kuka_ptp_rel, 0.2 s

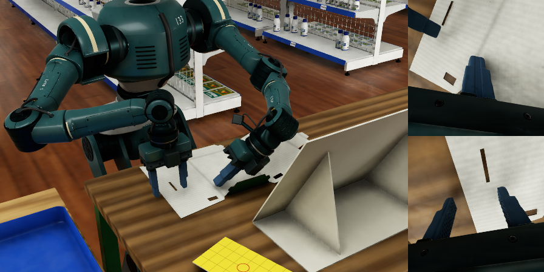R joints 65 49 -64 108 -102 98 -114, 438 -213 28, 1 5 -100, 20 98 5, 60. L joints 71 -2 -70 44 -74 90 -142, 481 -96 17, -46 -51 -73, -8 84 -54, 0. Torso joints 355. Base. Camera 1284 -762 665, -71 55 -45, 62 78 -2

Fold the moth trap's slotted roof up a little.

R: PTP_REL {A1 -0.54, A2 -0.80, A3 -0.61, A4 -0.58, A5 -0.98, A6 -0.78, A7 -0.11}
L: GRIP(0.1)
